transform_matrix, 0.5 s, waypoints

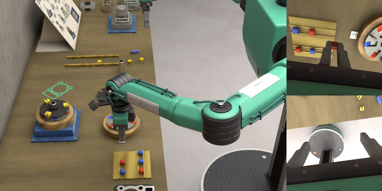R 533 -223 300, 0 0 -100, 0 -100 0, 110. L 653 236 87, 1 0 -100, -9 -100 0, 13. Camera 656 1341 1082, -6 -80 -60, -100 8 -1
right matrix: 1.000 0.000 -0.002 0.533 0.000 -1.000 0.000 -0.223 -0.002 0.000 -1.000 0.300; gripper: 0.110
left matrix: 0.996 -0.089 0.009 0.653 -0.089 -0.996 -0.003 0.236 0.009 0.002 -1.000 0.087; gripper: 0.013

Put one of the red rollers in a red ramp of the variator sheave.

right matrix: 1.000 0.000 -0.001 0.533 0.000 -1.000 0.001 -0.224 -0.001 -0.001 -1.000 0.299
left matrix: 0.935 -0.355 0.004 0.629 -0.355 -0.935 -0.001 0.118 0.004 0.000 -1.000 0.096; gripper: 0.009
